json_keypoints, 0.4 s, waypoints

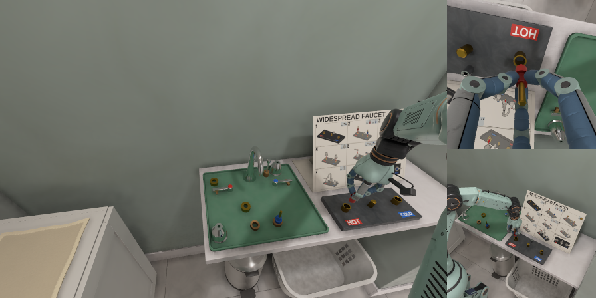R 359 -287 118, 0 0 -100, 35 94 0, 8, tips 0 -12 146, 11 6 147, -10 6 146. Base. Camera 59 197 604, 77 -12 -63, -16 -99 0
{"arm": {"points": [359.5, -287.5, 237.8, 354.2, -300.2, 117.8, 364.1, -273.7, 117.9], "thumb": [0.0, -12.3, 145.8], "index": [11.1, 6.1, 146.5], "middle": [-10.0, 5.9, 146.3]}, "base": [0.0, 0.0, 0.000]}

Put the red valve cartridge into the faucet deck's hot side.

{"arm": {"points": [361.5, -287.4, 225.1, 354.9, -304.2, 105.0, 367.6, -270.0, 105.1], "thumb": [0.0, 9.7, 132.4], "index": [-17.5, -9.6, 124.1], "middle": [16.9, -9.3, 125.3]}, "base": [-0.2, -0.3, 0.000]}
